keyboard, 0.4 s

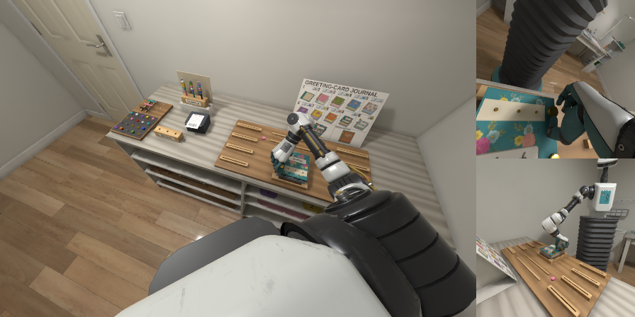R 200 646 404, -2 100 0, -70 -1 -71, 14, tips 17 27 107, 17 67 107, 7 44 74, -10 40 66, -21 39 60. Base. Head -25 55. Camera 733, 0 82 57, 100 0 0

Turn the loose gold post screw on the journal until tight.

> d1 f1 s1 e2 x5 thumb 1 5 -1 index 1 -4 1
